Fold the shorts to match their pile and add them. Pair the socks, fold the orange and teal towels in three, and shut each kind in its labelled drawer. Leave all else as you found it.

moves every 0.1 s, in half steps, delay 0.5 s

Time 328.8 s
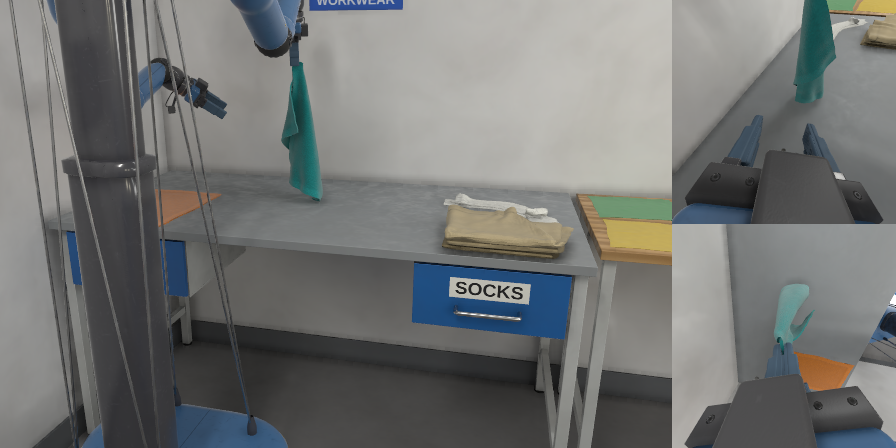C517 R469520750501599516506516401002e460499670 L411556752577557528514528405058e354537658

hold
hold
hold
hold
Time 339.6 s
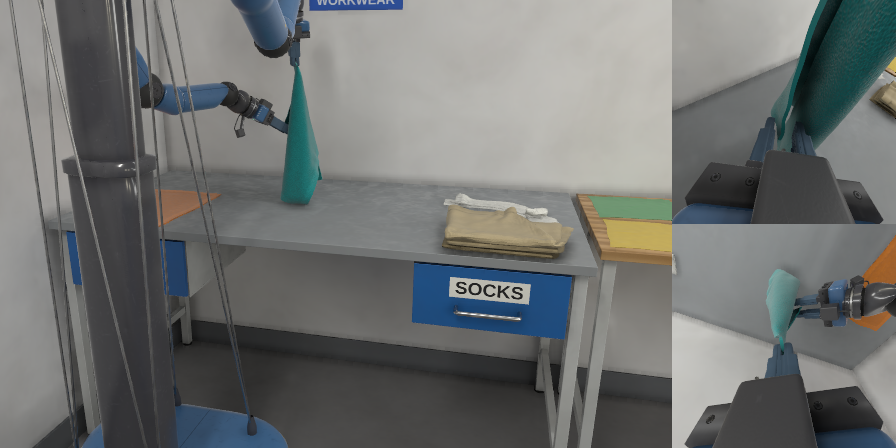C517 R469520749502599516405507469002e460499670 L461571752576553538545500411026e375531662

L507504502
hold
hold
hold
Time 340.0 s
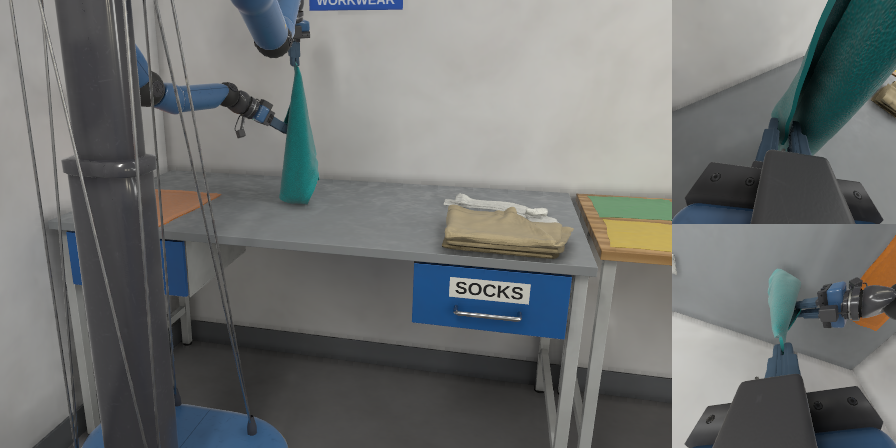C517 R469520750502599516405507469002e460499670 L462572753576553538545500411017e375530663

L499500498500500500482
hold
L500498500
L500498500
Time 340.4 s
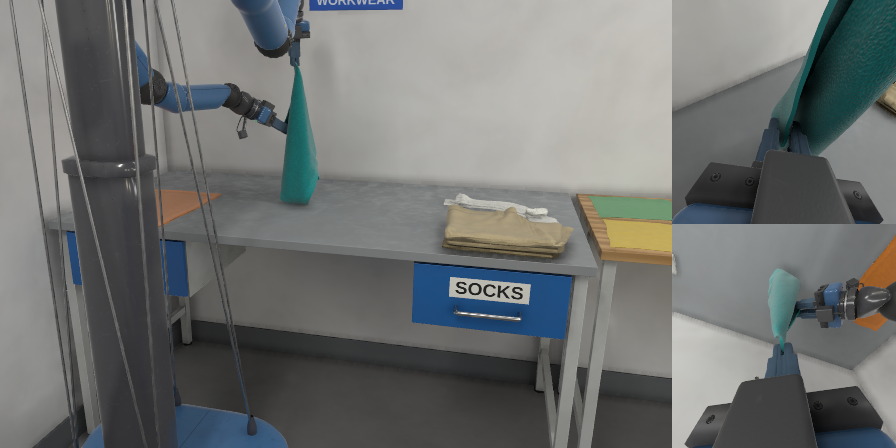C517 R469520749502599516405507469002e460499670 L463573753576553538545500411017e376529664

hold
hold
hold
hold
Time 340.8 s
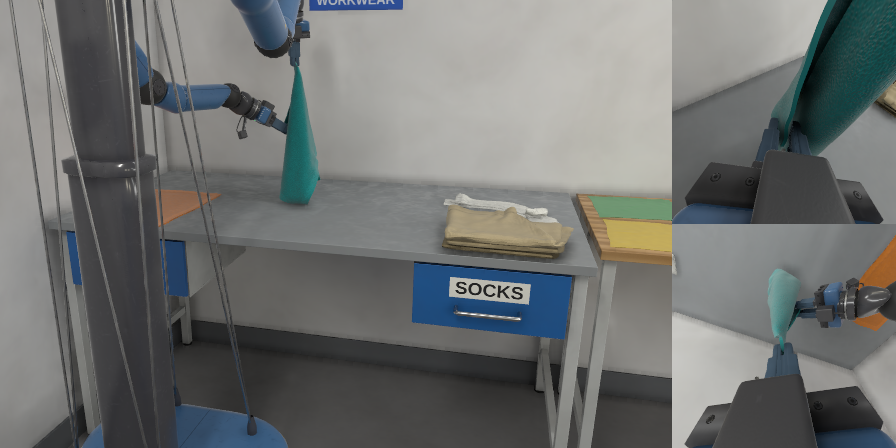C517 R469520749502599516405507469002e460499670 L463573753576553538545500411017e376529664

hold
hold
hold
hold
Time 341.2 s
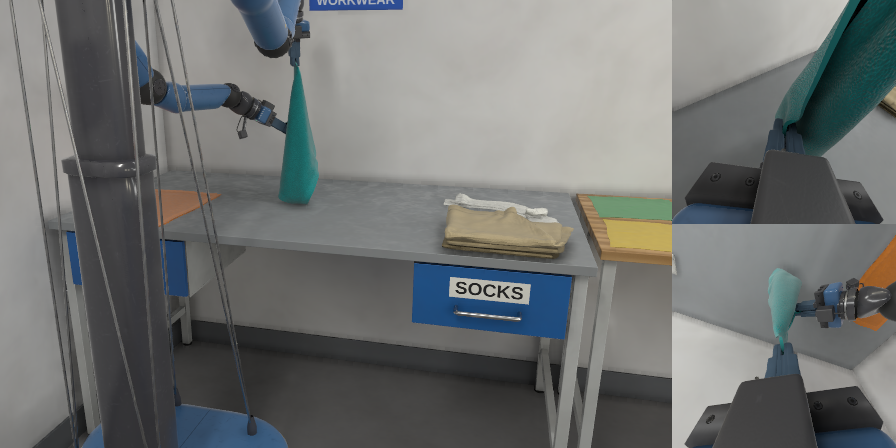C517 R469520749502599516405507469002e460499670 L463573753576553538545500411006e376529664

hold
hold
hold
hold
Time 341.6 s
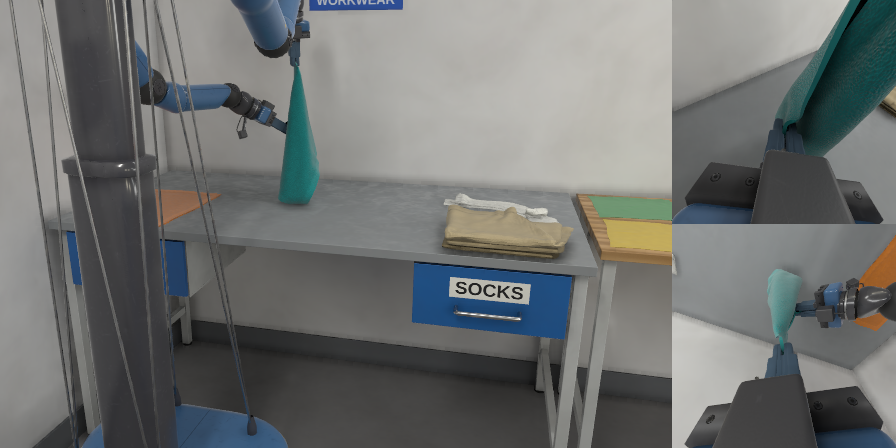C517 R469520749502599516405507469002e460499670 L463573753576553538545500411006e376529664

hold
hold
hold
hold
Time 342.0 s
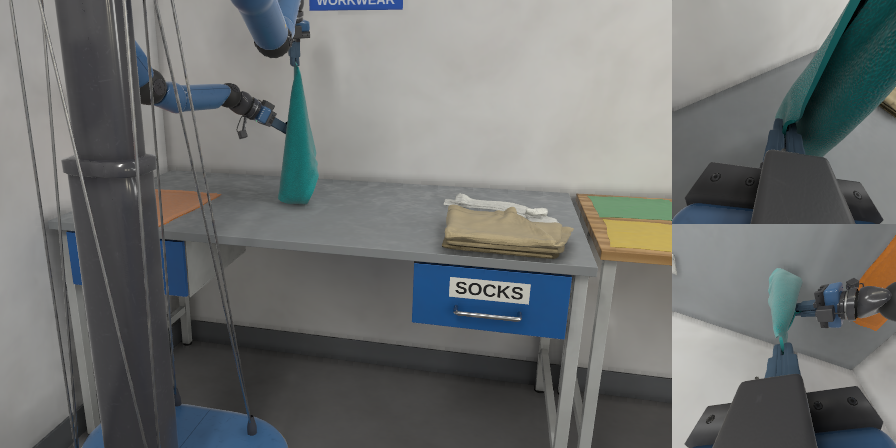C517 R469520749502599516405507469002e460499670 L463573753576553538545500411006e376529664

R500498500499482496500 L492498500502502501500
R500498500498460494500 L484494502503502503500
R499498498499438490500 L478492504503504505500
R499498498499420488500 L474490505505506509500
R498500499498412486500 L472490503505506509500
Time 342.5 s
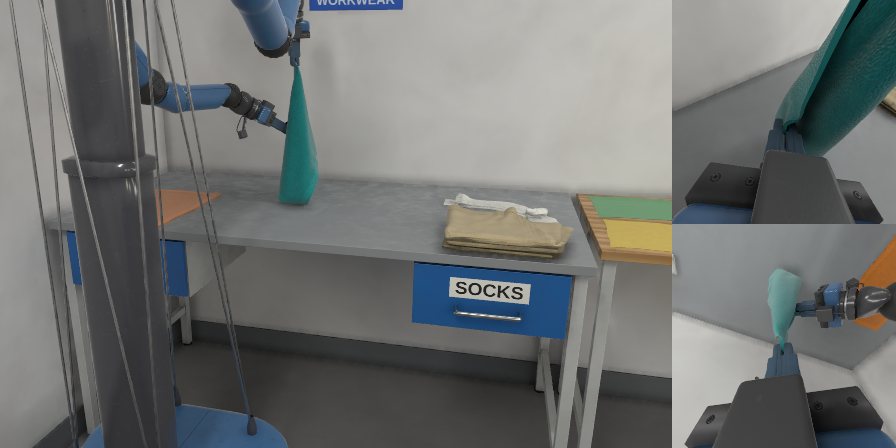C517 R469520749502599516405507469002e460499670 L463573753576553538545500411006e376529664

R500498500498412486500 L472488505505506509500
R500498500498410486500 L472488505505506509500
R500498500498412486500 L474488505505504509500
R499500498498412486500 L476490504505504509500
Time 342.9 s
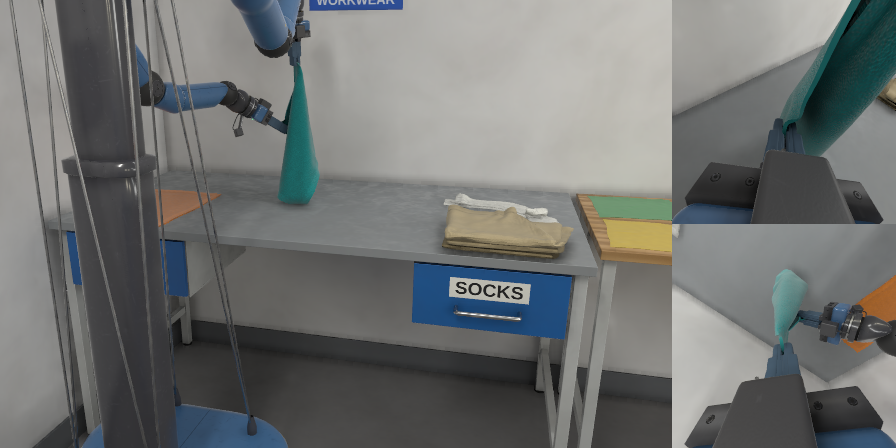C517 R469520749502599516423512438002e460499670 L459571754575555538543504410006e375530664

R499500498498412486500 L476490504505506509500
R500498500498410486500 L478488502505506509500
R500498500498410486500 L478488504505504509500
R499498498498412486500 L478488504505504509500
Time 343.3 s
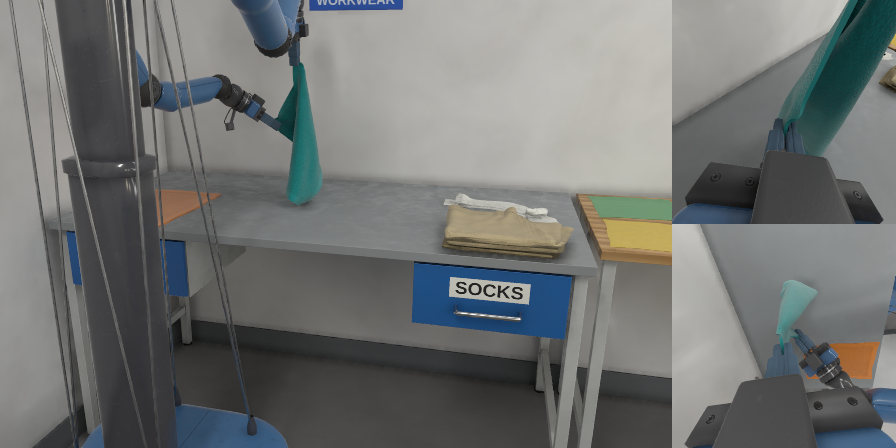C517 R469520750502599516481516403002e460499670 L453569755572559537539510408006e373531664

R499500498498412486500 L480486503505506509500
R500498500498410486500 L480486503505506511500
R500498500498412486500 L481486505505504511500
R500498500500412485500 L481486505505504509500
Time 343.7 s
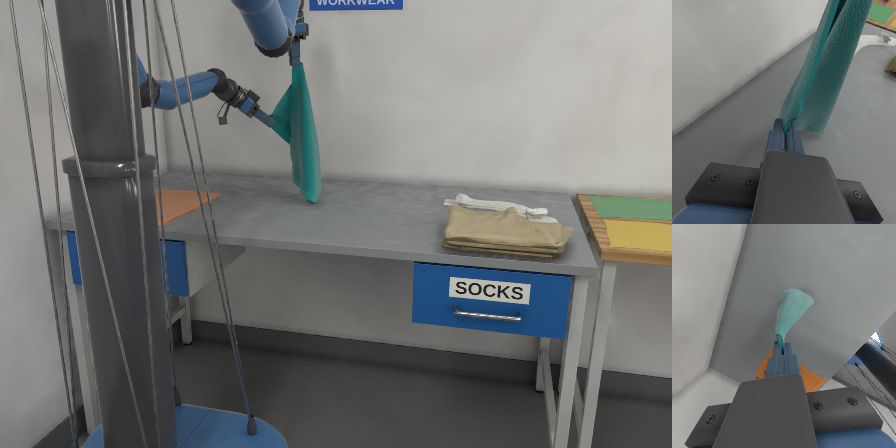C517 R469520750501599516547513413002e460499670 L448567756569562536534515407006e371531664

R499500498500412485500 L480486503505504509500
R499500498498410486500 L480486503505506509500
R499498498498410484500 L482486503505506509500
R500498500498412486500 L484484502505504509500
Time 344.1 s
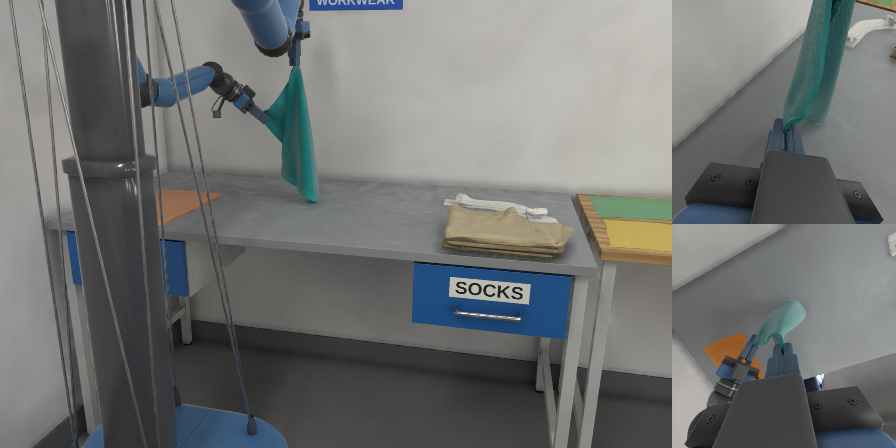C517 R469520750501599515592505462002e460499670 L443564757566566536529521407006e370531664

R500500500498412486500 L484484502505504509500
R500498500498412486500 L485484504506504509500
R499498498498414486500 L485486504505504509500
R499498498499430488500 L488488503505504509500
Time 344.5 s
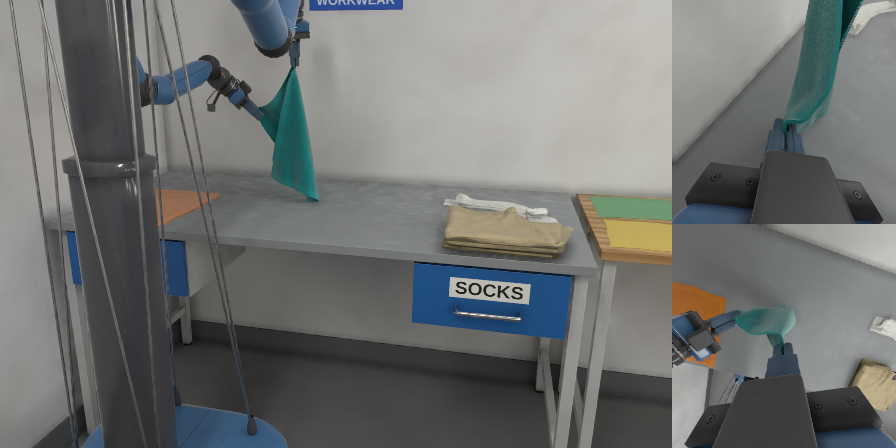C517 R469520749502599516596494529002e460499670 L439561758562570536524526407006e369531665

R500500500500450492500 L492488502504504507500
R500500500503472497500 L486486504504506507500
R500500500508490500500 L477482506505508511500
R500502500511496501500 L469472506506512515500
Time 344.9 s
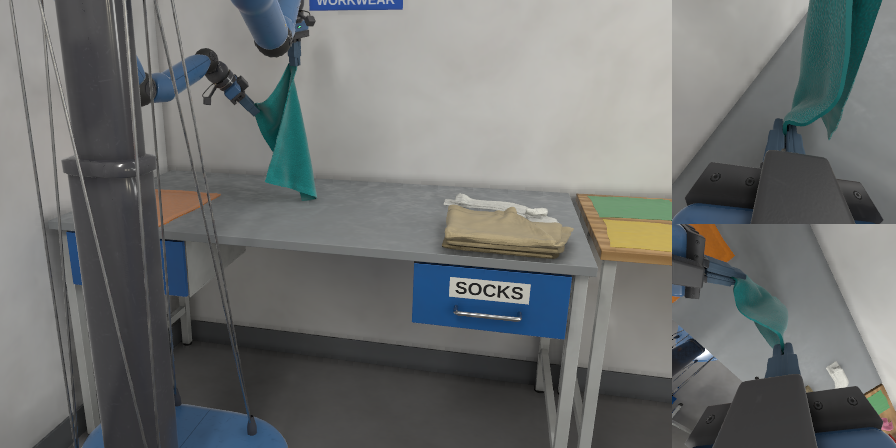C517 R469520750502599515556486582002e460499670 L435558759558573537519532407006e369530666

R498504501513498501500 L465464507509516518500
R500506500515498500500 L465458509510516522500
R500506500515498500500 L467456509510516522500
R500506500515498500500 L470456506510516522500
